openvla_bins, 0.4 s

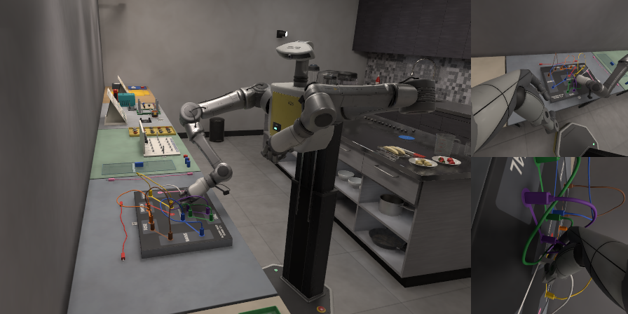R -239 203 1581, -72 43 54, -45 31 -84, 0, tips 18 39 122, 19 62 123, 7 49 68, -11 46 60. L 139 -7 1161, 4 48 88, 93 -33 14, 14, tips 16 -29 122, 18 -72 124, 7 -47 80, -11 -43 71. Base. Camera 759, 4 -95 -32

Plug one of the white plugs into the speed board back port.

128 126 126 128 128 129 0 128 128 128 128 128 128 128 128 128 128 128 128 128 128 128 128 128 128 35 128 128 128 128 128 128 128 128 128 128 128 128 128 128 128
